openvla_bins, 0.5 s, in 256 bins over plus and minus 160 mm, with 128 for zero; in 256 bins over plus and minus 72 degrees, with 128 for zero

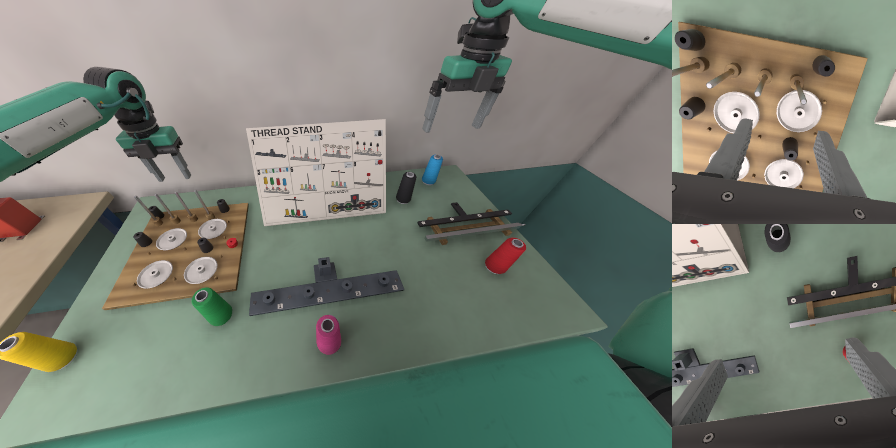R 261 -224 499, 0 67 74, 99 -12 11, 110. L -441 -133 607, 1 66 75, 99 -13 10, 57. Base. Camera 1321, 0 -67 -74

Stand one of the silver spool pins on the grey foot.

128 128 128 128 128 128 255 142 137 160 127 128 128 55 128 128 128
